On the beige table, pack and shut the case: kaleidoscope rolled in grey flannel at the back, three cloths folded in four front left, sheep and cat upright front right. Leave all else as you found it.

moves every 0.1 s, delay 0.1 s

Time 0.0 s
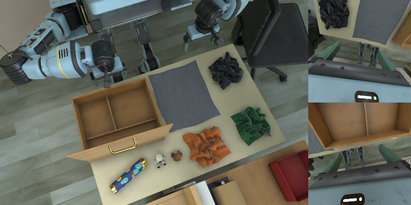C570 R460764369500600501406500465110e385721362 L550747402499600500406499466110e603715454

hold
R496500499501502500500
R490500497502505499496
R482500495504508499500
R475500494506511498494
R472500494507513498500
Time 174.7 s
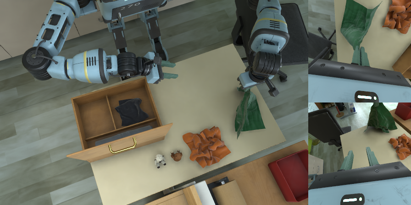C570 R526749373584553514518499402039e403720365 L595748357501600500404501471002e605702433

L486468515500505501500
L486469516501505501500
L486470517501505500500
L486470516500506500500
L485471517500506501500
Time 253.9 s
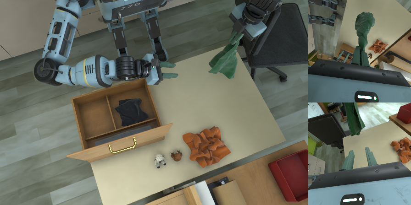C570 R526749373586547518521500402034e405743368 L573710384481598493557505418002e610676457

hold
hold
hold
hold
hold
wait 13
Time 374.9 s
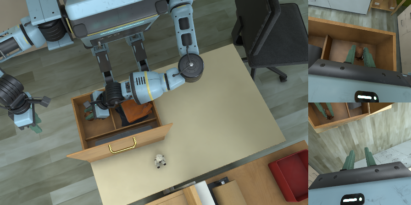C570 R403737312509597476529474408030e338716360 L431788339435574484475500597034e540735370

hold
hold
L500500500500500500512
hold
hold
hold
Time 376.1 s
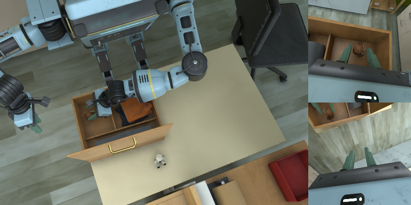C570 R403737312509597476529474408030e338716360 L436783340435574483475500597046e546730370

L518469504
L516471504e517481504
L512480503e512485503
L505491501
hold
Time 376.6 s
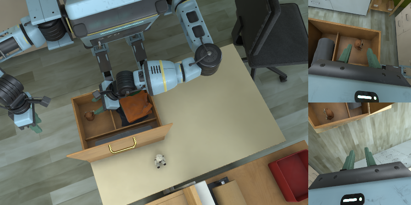C570 R403737312509597476529474408030e338716360 L444769343435574483476500597046e554722372

hold
hold
L508495502
L518489505
L529483506
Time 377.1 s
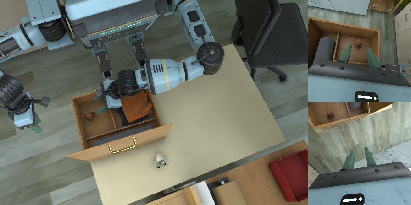C570 R403737312509597476529474408030e338716360 L448766344435574484476500597046e558721374

L536479507
L540480507
L541483506501500500500e535491522
L541488505e534494524
L541491504e534500526
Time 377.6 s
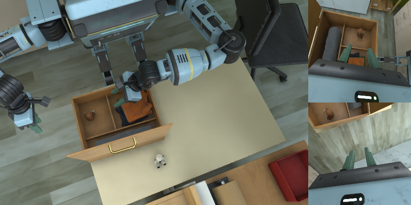C570 R403737312509597476529474408030e338716360 L470756347435574483476500597046e577716385

L543495503e533504528
L545496502500501500500e531505530
L547496500e528505531
L547497498501501500500e524505530
L546498495501501500500e521505528
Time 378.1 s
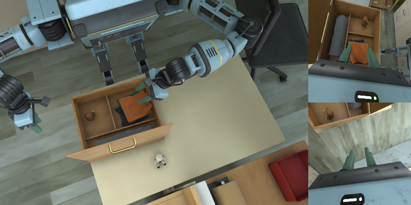C570 R403737312509597476529474408030e338716360 L495754348435574484477500597046e593719402

L544499493e517505525
L541499490500501500500e512505520
L538500486
L537504480500501499500
L537504475500502499500
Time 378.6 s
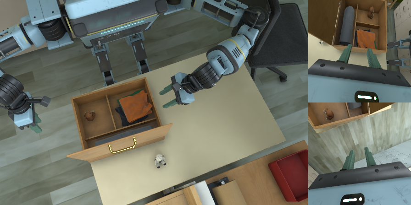C570 R403737312509597476529474408030e338716360 L518754342435574485478500598046e599722412

L536505471
L533507467500501500500e493502487
L527508464
L521508461500501499500
L514508455
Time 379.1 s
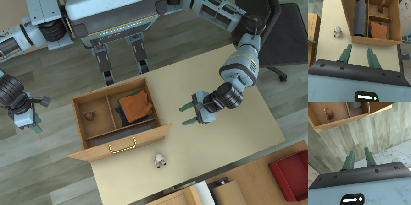C570 R403737312509597476529474408030e338716360 L535757323434574488481500598046e594724403

L509510451
L502512453500500499500e464500462
L496514460e463500465
L488516471499500499500e469504474
L480521482e477509483
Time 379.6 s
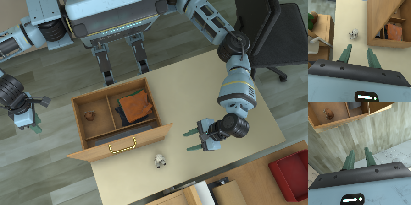C570 R403737312509597476529474408030e338716360 L535764301434574489483500598046e576726384

L472525486e478511485
L467527486e475513485
L471524488e477512487
L478519491e482508491
L488510495
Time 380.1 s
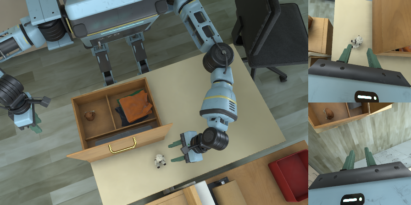C570 R403737312509597476529474408030e338716360 L520777294434574488482500598046e564732377

L496503499500500500500
hold
hold
L496505499
L492510499
L488514498
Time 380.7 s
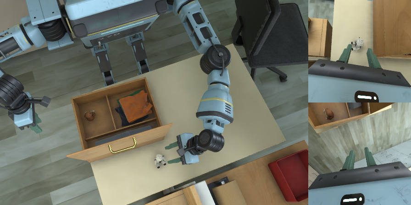C570 R403737312509597476529474408030e338716360 L518779294434574488482500598046e562733377

L486516498
L485516498
L487515498
L489512498
L493509499
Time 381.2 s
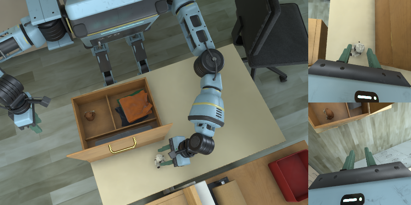C570 R403737312509597476529474408030e338716360 L511788292434574488482500598046e556738375

L495505499
L498503499
hold
hold
hold
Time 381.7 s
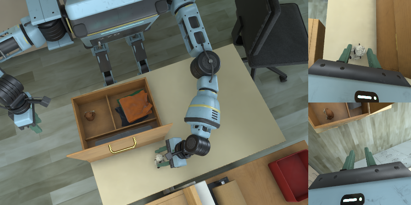C570 R403737312509597476529474408030e338716360 L509790292434574488482500598046e554738374

L500500500500500500497
L500500500500500500496
hold
L499500500500500500497
hold
L500500500500500500497
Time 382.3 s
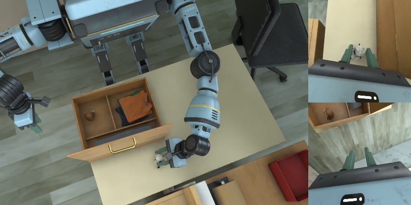C570 R403737312509597476529474408030e338716360 L509790292434574488482500598039e554738374

hold
L500500500500500500497
hold
L500500500500500500497
hold
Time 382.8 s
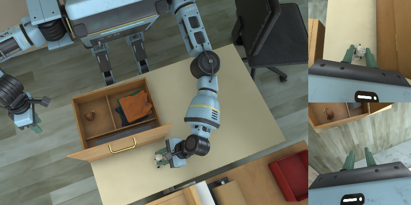C570 R403737312509597476529474408030e338716360 L509790292434574488482500598031e554738374

L500500500500500500497
hold
L500500500500500500497
hold
L500500500500500500497
